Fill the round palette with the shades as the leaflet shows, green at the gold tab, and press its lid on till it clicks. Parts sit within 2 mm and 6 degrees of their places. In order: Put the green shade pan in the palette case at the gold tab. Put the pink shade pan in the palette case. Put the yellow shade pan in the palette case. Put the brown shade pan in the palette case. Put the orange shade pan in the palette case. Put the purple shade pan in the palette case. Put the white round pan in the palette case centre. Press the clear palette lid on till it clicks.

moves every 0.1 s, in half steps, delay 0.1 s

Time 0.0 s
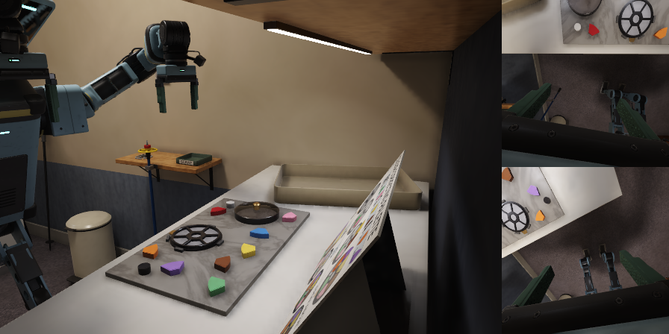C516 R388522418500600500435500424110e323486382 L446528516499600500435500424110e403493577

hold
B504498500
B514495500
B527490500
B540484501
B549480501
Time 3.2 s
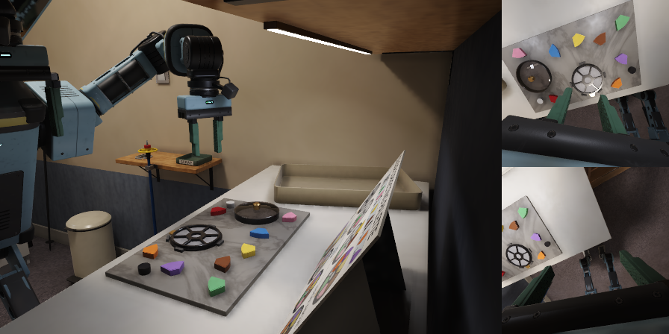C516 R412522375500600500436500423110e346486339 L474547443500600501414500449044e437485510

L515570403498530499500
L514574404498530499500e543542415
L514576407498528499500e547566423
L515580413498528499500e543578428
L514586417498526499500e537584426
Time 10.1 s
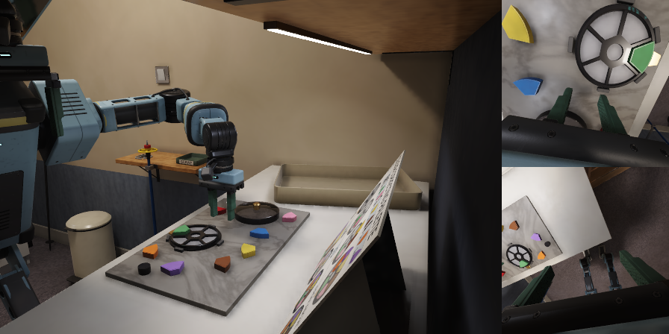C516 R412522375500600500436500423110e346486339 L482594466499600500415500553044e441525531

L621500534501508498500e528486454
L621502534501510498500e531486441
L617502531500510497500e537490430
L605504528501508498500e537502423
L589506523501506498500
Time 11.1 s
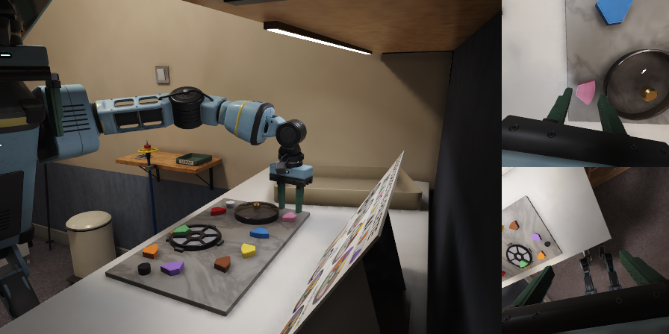C516 R412522375500600500436500423110e346486339 L526595479500600499422500562044e454524503

hold
hold
L500514500500500500493
L500526500
L500528500
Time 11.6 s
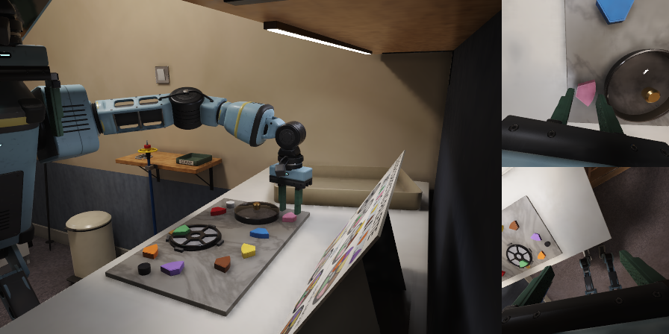C516 R412522375500600500436500423110e346486339 L526598480500600500422500562037e454524503

L501520498
L500510500
hold
hold
L500500500
L500500500500500500492
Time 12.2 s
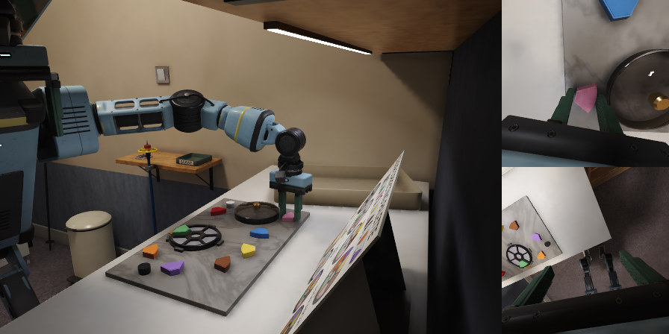C516 R412522375500600500436500423110e346486339 L526601479500600500422500562037e455526503

hold
hold
hold
L500498500
L498486499
L494470498500498500500
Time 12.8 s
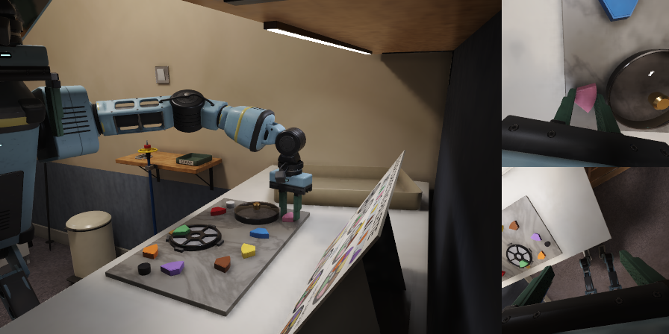C516 R412522375500600500436500423110e346486339 L526601479500600500422500562032e455526503

L477448491500490500500
L457432482500478500500
L432434472502466501500
L412446465500456503500
L400460459499450502500
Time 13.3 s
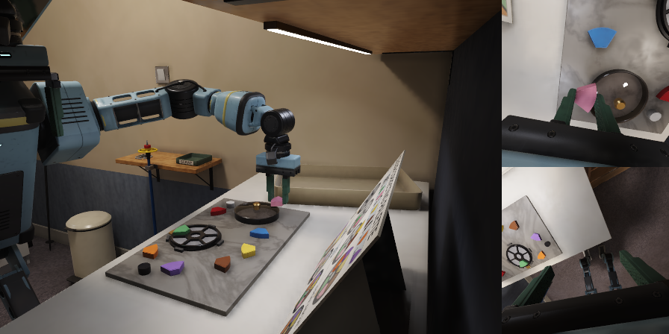C516 R412522375500600500436500423110e346486339 L515586474501600500411501546032e450518513

L391474453499446502500
L387486452500444503500
L387494452500444503500
L387504452499444502500
L388514451499444502500e496510509
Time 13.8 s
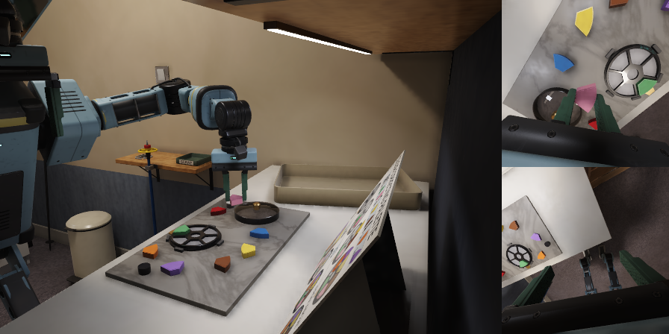C516 R412522375500600500436500423110e346486339 L486581461501600500400501497032e444517525

L390524452499444502500
L393536454499446502500
L408550460499456502500
L427560468499464502500
L458552480499478502500
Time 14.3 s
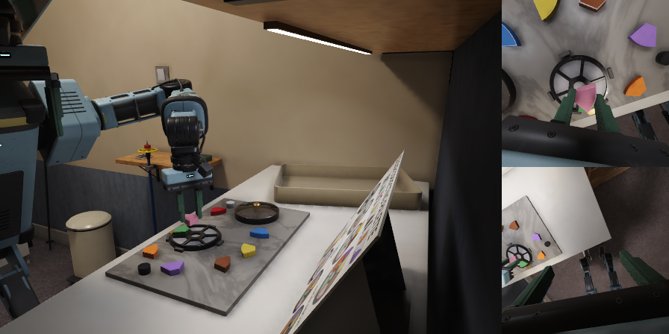C516 R412522375500600500436500423110e346486339 L460588450501600500410501456032e444517524

L481538492499490502500
L494520498
hold
hold
L500500500
L498504499
